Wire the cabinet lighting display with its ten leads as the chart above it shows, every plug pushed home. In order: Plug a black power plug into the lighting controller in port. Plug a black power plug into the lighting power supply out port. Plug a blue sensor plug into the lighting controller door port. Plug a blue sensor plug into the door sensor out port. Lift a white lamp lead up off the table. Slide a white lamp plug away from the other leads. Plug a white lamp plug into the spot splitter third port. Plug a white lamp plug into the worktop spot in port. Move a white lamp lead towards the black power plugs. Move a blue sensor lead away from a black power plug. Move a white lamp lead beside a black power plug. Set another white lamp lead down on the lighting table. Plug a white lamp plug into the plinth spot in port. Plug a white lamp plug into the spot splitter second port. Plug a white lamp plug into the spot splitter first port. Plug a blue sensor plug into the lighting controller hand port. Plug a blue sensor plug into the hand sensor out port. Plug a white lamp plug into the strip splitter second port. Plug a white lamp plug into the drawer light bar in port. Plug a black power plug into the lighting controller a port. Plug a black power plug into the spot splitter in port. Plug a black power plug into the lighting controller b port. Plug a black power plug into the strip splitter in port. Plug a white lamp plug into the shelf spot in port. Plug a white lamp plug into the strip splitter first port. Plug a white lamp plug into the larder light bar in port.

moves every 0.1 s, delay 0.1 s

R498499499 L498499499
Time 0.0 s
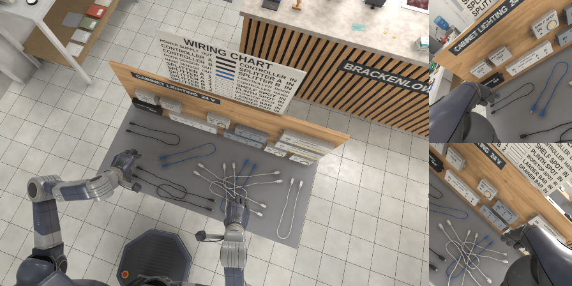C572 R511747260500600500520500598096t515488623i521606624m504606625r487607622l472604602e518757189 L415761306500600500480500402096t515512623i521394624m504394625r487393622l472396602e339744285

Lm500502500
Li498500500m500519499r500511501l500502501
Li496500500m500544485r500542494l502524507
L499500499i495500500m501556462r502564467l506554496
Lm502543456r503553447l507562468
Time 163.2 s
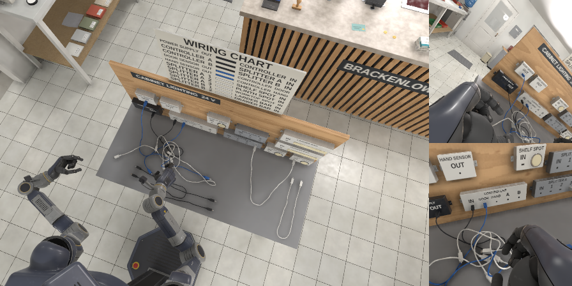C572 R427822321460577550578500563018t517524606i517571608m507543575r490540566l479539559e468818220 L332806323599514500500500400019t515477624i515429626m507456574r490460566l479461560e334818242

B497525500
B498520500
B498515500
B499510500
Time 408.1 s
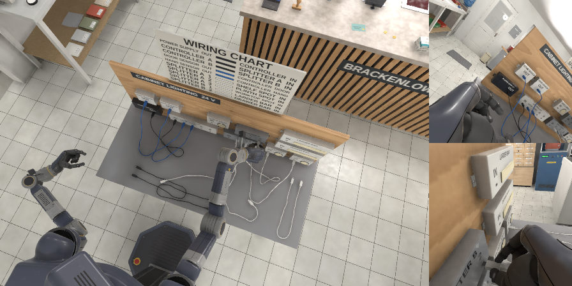C572 R550805345523577559593499464001t516535624i516558626m507545562r490543556l478542551e495792251 L338806329599514500500500400019t515477624i515429625m507457574r490460566l478461559e336817245

R501500502499501500500t503516495i503484494
R500500503t503519493i503481492
R500500503500501500500t504521492i504479491
R501500503501501500500t504523491i504476489
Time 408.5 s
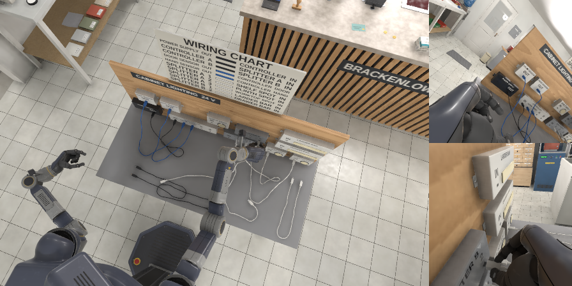C572 R550805345524578558593499463001t516536624i516558625m507545563r490543556l478542551e494790253 L338806329599514500500500400019t515477624i515429625m507457574r490460566l478461559e336817245

Rt505526489i505474488
R501500502
hold
hold
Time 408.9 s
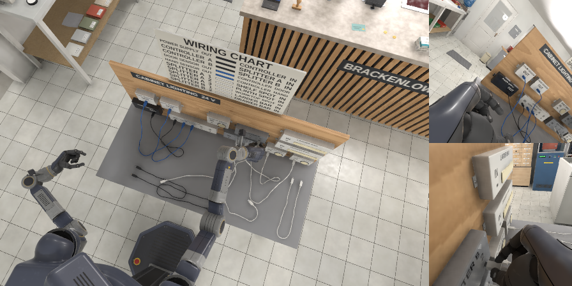C572 R550805345524578558593499462000t515536624i516558625m507545563r490543556l478542551e494790253 L338806329599514500500500400019t515477624i515429625m507457574r490460566l478461559e336817245

R501500503500501500500
R500500505500502500500
R500500506500502500500
R500501507
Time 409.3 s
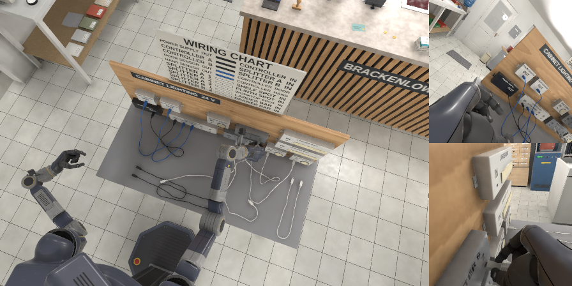C572 R550805346526578557591499460000t515537624i516558625m507545563r490543556l478542551e494788255 L338806329599514500500500400019t515477624i515429625m507457574r490460566l478461559e336817245

R500501506501500500500
hold
hold
R501499506t508527488i506471486
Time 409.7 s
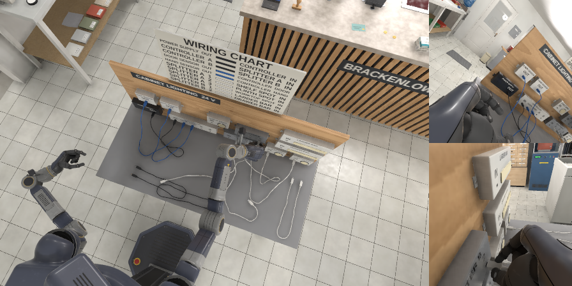C572 R550805346526578557591499459000t514537624i516558625m507545563r490543556l478542551e494787255 L338806329599514500500500400019t515477624i515429625m507457574r490460566l478461559e336817245

R501499506500498500500t508529487i506470485
R501501506t508529486i506469484
R500503505
R499500505501500500500
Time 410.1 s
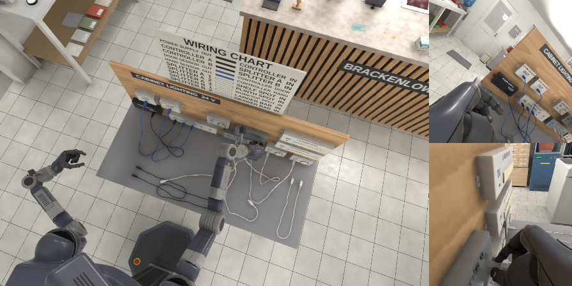C572 R550805347526578556592499460000t515537624i516558625m507545563r490543556l478542551e494787255 L338806329599514500500500400019t515477624i515429625m507457574r490460566l478461559e336817245

R500499506
R500500506
R500502506
R500501507
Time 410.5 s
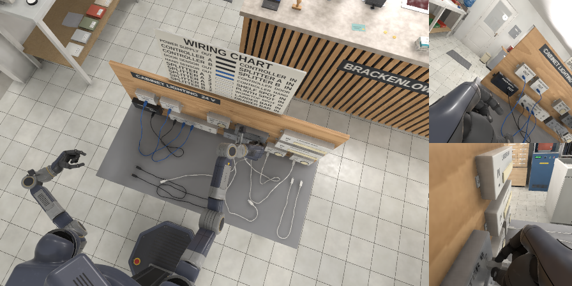C572 R550805347526578556591499459000t515537623i516559626m507545563r490543556l478542551e494786256 L338806329599514500500500400019t515477624i515429625m507457574r490460566l478461559e336817245

hold
R501500507
hold
Rt504529486
hold
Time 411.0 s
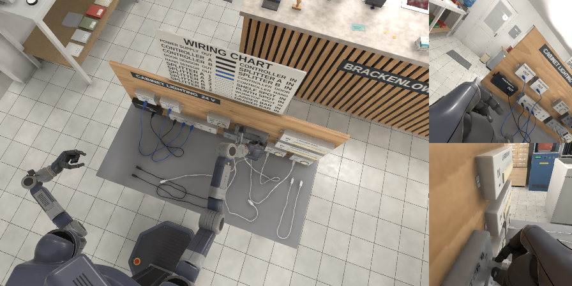C572 R550805347526578556591499459000t514538623i516559626m507545563r490543556l478542551e494786256 L338806329599514500500500400019t515477624i515429625m507457574r490460566l478461559e336817245

hold
R502501503
R503500500t505522491i505475489
R503500499t501508497i501491497
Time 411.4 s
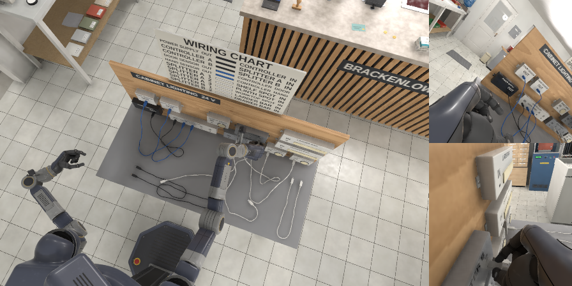C572 R550805347526578557591499459000t513537623i516559626m507545563r490543556l478542551e494786256 L338806329599514500500500400019t515477624i515429625m507457574r490460566l478461559e335817245

R502500498t500499500i500501500
R502500498t500499500i500503500
R501499496t500501500i500501500
R497494486t500500499i500501500
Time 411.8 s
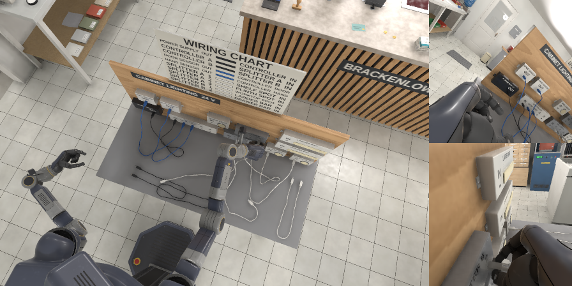C572 R550805347526578557592499460003t513534624i516561626m507545563r490543556l478542551e494788255 L338806329599514500500500400019t515477624i515429625m507457574r490460566l478461559e336817245

R493489476500499500500t500495500i499506500m500500502r500499501l500499501
R488492470500494500500t501488500i499509500m500501504r500499502l500498504
R482499469500487500500t502489501m500499504r500498506l500499503e501532469
R476504475500483500500m500499507r500499504l501499506e499531468
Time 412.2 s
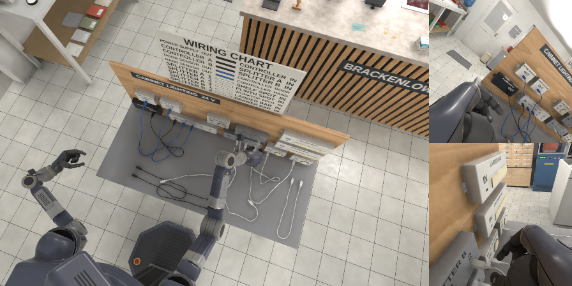C572 R545802335520578559595499469016t514525624i515569626m507545566r490542558l478540554e494799245 L338806329599514500500500400019t515477624i515429625m507457574r490460566l478461559e336817245

R472507483500481500500r500499506l501499504
R470509487500481500500m499501504r500499505l501499504
R469509488500481500500m499500502l500500502
R468509489501481501500m500500502
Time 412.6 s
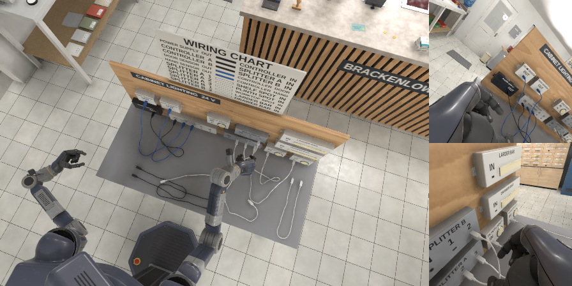C572 R531806330503578563600498497019t515523624i515570626m506544572r490540565l479539559e491810233 L338806329599514500500500400019t515477624i515429625m507457574r490460566l478461559e336817245

R469509489501481501500m500500502r500500501l500500501
R469509490500481500500m500500502
R469509491500481500500
R468509491500481500500
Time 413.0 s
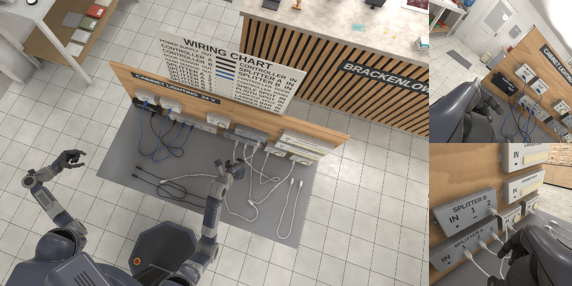C572 R516810326485578561597499526019t515523624i515570626m506544574r490540566l479539560e487816223 L338806329599514500500500400019t515477624i515429625m507457574r490460566l478461559e336817245

R469509491500481501500
R469509492500481501500
R468510492500481500500
R469510492501481500500
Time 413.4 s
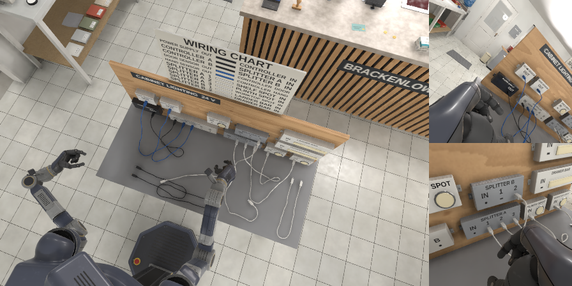C572 R501814322468578554585499552019t515523624i515570626m506544574r490540566l479539560e483820216 L338806329599514500500500400019t515477624i515429625m507457574r490460566l478461559e336817245

R468509492501481501500
R468509493500481501500
R469509493500481500500
R469509493500481500500
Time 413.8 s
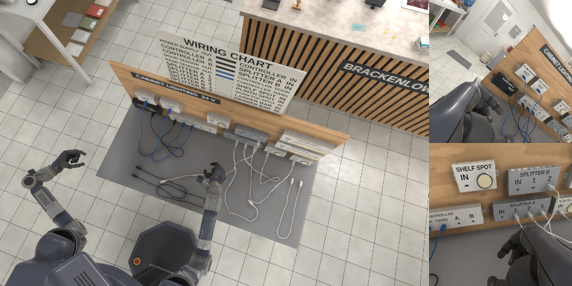C572 R486819319453577543567499575019t515523624i515570626m506544574r490540566l479539560e480821211 L338806329599514500500500400019t515477624i515429625m507457574r490460566l478461559e336817245

R467510493500481501500
R467510493500481501500e502500497
R468509494500481501500
R469510494500481500500
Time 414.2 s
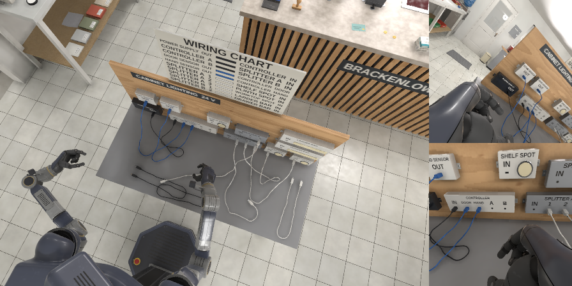C572 R471823316442577527543500591019t515523624i515570626m506544574r490540566l479539560e480822210 L338806329599514500500500400019t515477624i515429625m507457574r490460566l478461559e336817245

R468510493500481500500
R467510493500481501500
R467510494500481501500
R468510494500481500500
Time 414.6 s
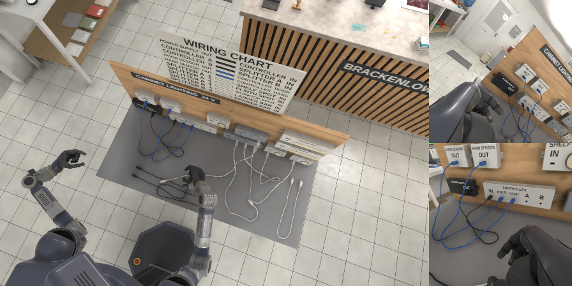C572 R456828313437577510515500599019t515523624i515570626m506544574r490540566l479539560e480821211 L338806329599514500500500400019t515477624i515429625m507457574r490460566l478461559e336817245

R468510493500481500500
R468511493500481500500
R468512494500481500500
R468514494500482501500
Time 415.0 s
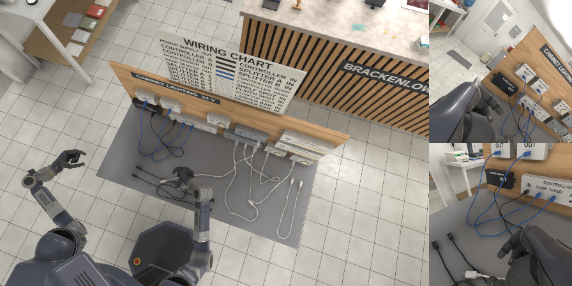C572 R442833310437577490485500599019t515523624i515570626m506544574r490540566l479539560e482820216 L338806329599514500500500400019t515477624i515429625m507457574r490460566l478461559e336817245

R471516495500483501500
R480519496500486500500
R490519497500490500500
R496512498
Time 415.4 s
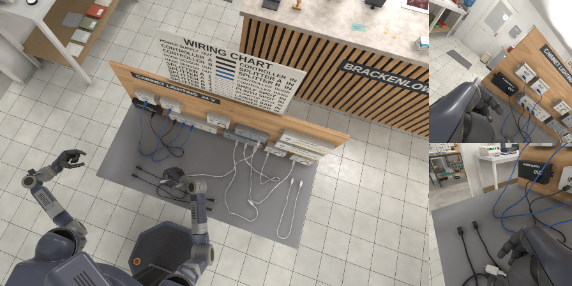C572 R432841309440577477464500593019t515523624i515570626m506544574r490540566l479539560e483818221 L338806329599514500500500400019t515477624i515429625m507457574r490460566l478461559e336817245

hold
hold
R501499499500500500500
hold
